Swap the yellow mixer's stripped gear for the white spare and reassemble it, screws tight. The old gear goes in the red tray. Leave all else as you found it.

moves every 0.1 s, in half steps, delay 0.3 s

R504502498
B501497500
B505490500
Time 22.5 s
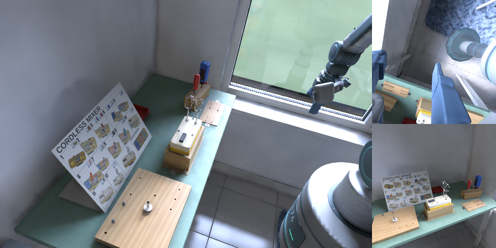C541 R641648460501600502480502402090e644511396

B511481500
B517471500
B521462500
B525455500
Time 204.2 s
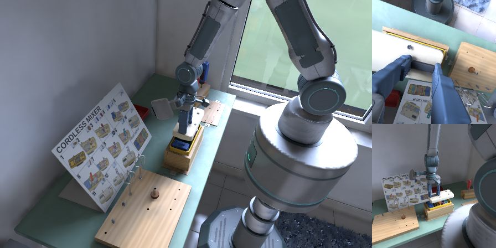C541 R511672440501600492468492406048e549521437

R498498488498500498500
R493502476
R493506474
R496510480
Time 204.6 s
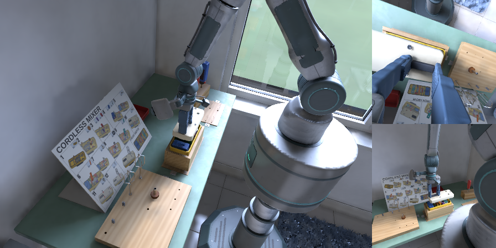C541 R510672440501600491468492406048e549522437

R498512488500500500500
R502512496
R502506500
hold
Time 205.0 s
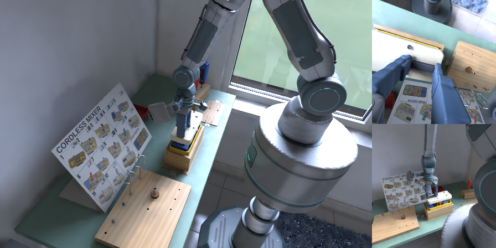C541 R509674435502600491468492406048e546524435

hold
hold
R502500500
R502506500
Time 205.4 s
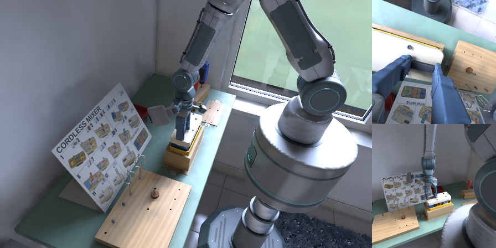C541 R509676435502600490468492406048e545524435

R502508500
R502508500
R502508500
R502510500
R502508500
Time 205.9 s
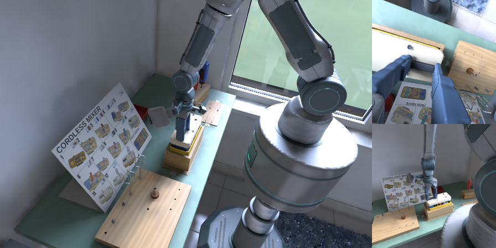C541 R509678435502600490468492406048e544526435

R502504500
R502502500
R502504500
R502506500
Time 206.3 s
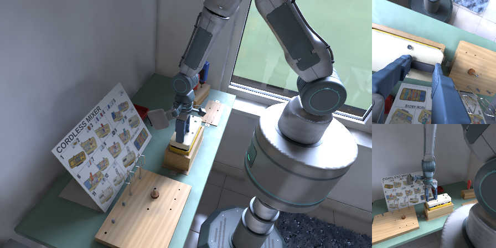C541 R509680435502600490468492406048e542527435

R502508500
R502496498
hold
hold
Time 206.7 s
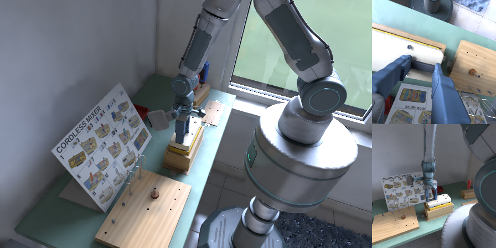C541 R509681435502600492468493406048e541528435

hold
R504498500
hold
hold
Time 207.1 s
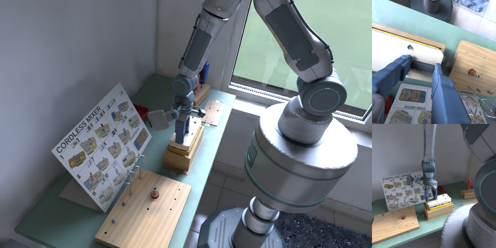C541 R508681435502600490468492406048e542528435

hold
hold
hold
hold
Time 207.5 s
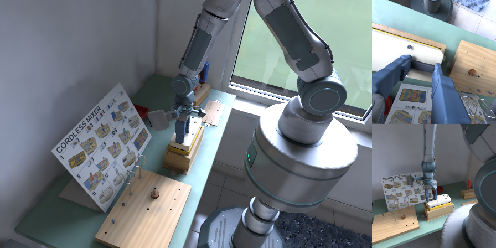C541 R509681435502600491468492406048e542528436

hold
hold
hold
hold
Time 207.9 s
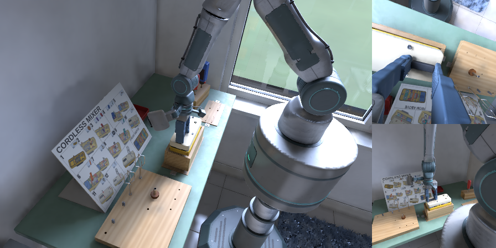C541 R509681435502600491468492406048e542528436

hold
hold
R502500500
R502502498500500498500
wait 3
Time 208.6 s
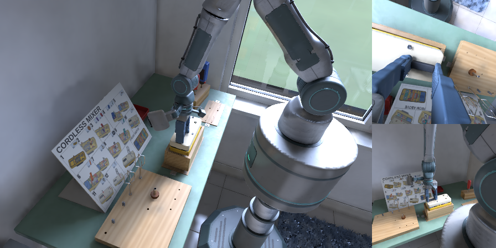C541 R509681435502600491468492406048e542528435

hold
hold
hold
hold
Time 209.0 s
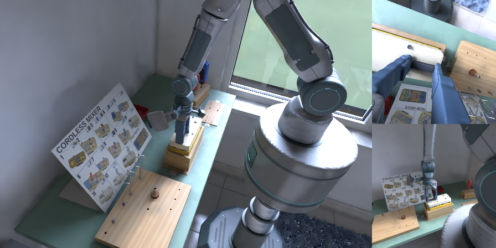C541 R509681435503600491468493406048e541528435

hold
hold
hold
hold
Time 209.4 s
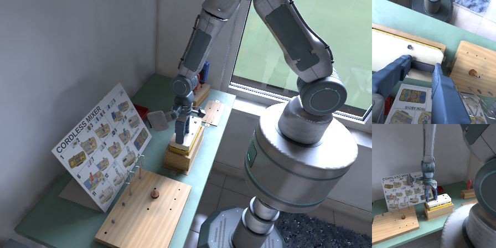C541 R509681435503600491468493406048e541528435

hold
hold
hold
hold
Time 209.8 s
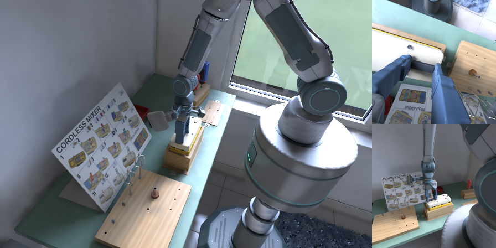C541 R509681435503600491468493406048e541528435

R502490500
R504476500
R502458500
R502448502
